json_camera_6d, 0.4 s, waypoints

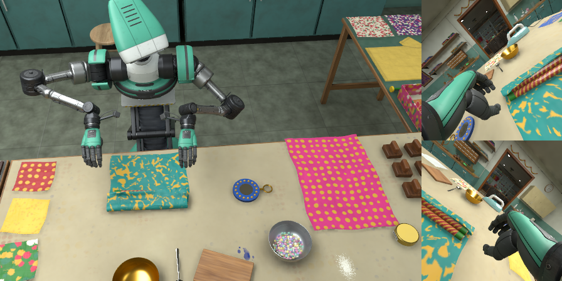R -459 87 1604, 5 92 38, 14 37 -92, 36, tips 15 21 124, 21 72 125, 4 73 126, -12 73 121, -27 75 109. L -113 90 1626, -1 91 41, -1 -41 91, 37, tips 15 -21 124, 21 -72 126, 4 -72 125, -13 -73 122, -28 -75 109. Base. Camera 2270, 1 -66 -75
{"right": {"position": [-0.459, 0.087, 1.604], "rotation": [0.989, -0.099, 0.106, 0.135, 0.371, -0.919], "gripper": 0.036, "thumb": [0.015, 0.021, 0.124], "index": [0.021, 0.072, 0.125], "middle": [0.004, 0.073, 0.126], "ring": [-0.012, 0.073, 0.121], "little": [-0.027, 0.075, 0.109]}, "left": {"position": [-0.113, 0.090, 1.626], "rotation": [-1.000, -0.010, -0.010, -0.005, -0.414, 0.910], "gripper": 0.037, "thumb": [0.015, -0.021, 0.124], "index": [0.021, -0.072, 0.126], "middle": [0.004, -0.072, 0.125], "ring": [-0.013, -0.073, 0.122], "little": [-0.028, -0.075, 0.109]}, "base": [0.000, 0.000, 0.000]}

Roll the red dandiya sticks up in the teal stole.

{"right": {"position": [-0.459, 0.091, 1.603], "rotation": [0.990, -0.099, 0.105, 0.135, 0.375, -0.917], "gripper": 0.036, "thumb": [0.015, 0.021, 0.124], "index": [0.021, 0.072, 0.125], "middle": [0.004, 0.073, 0.125], "ring": [-0.012, 0.073, 0.121], "little": [-0.028, 0.075, 0.109]}, "left": {"position": [-0.114, 0.094, 1.625], "rotation": [-1.000, -0.009, -0.010, -0.005, -0.418, 0.908], "gripper": 0.036, "thumb": [0.015, -0.020, 0.124], "index": [0.021, -0.072, 0.126], "middle": [0.004, -0.073, 0.125], "ring": [-0.013, -0.073, 0.122], "little": [-0.028, -0.075, 0.109]}, "base": [-0.002, 0.000, -0.003]}
